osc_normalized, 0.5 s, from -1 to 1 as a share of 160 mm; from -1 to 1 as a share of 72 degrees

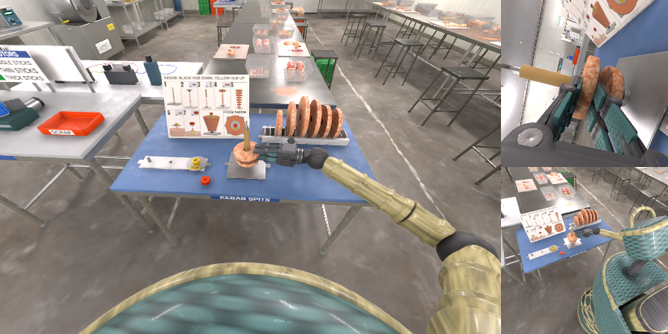R 705 36 792, 11 99 -6, -1 -6 -100, 20. Base. Head 6 47. Camera 130 8 1314, 68 7 -73, 11 -99 0

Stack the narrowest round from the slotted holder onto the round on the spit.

[-0.003, -0.006, -0.002, -0.003, 0.000, 0.000, 0.41, 0.000, 0.000, 0.000, 0.000, 0.000]
